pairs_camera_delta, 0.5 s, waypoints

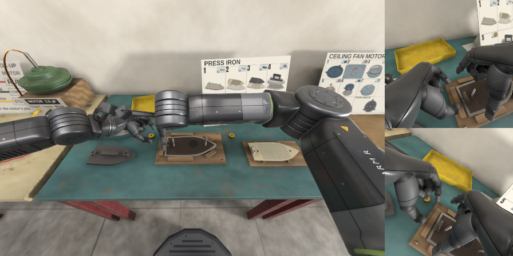R -105 22 477, -17 69 71, -12 -73 68, 72, tips 15 -12 123, 15 105 124, 6 43 74, -10 40 66, -22 39 60. L -155 20 484, 59 55 60, -1 74 -67, 31, tips 15 -15 125, 15 -78 125, 6 -44 74, -10 -40 66, -22 -39 59. Base. Head 0 37. Camera 476, 0 -68 -73

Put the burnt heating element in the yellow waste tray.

R: position x=+79 y=+7 z=+23 rotation rx=+0.0 ry=+6.4 rz=+1.3 grip=+1 thumb thumb_x=+0 thumb_y=+0 thumb_z=+1 index index_x=+0 index_y=+0 index_z=+0 middle middle_x=+0 middle_y=+0 middle_z=+0 ring ring_x=+0 ring_y=+0 ring_z=-1 little little_x=+0 little_y=+0 little_z=+0 | L: position x=+33 y=+29 z=+36 rotation rx=-0.4 ry=+0.2 rz=-2.3 grip=+1 thumb thumb_x=-1 thumb_y=+1 thumb_z=+0 index index_x=+0 index_y=+0 index_z=+0 middle middle_x=+0 middle_y=+0 middle_z=+0 ring ring_x=+0 ring_y=+0 ring_z=-1 little little_x=+0 little_y=+0 little_z=+0 | base forward=+0 left=+0 turn_left=+0.0
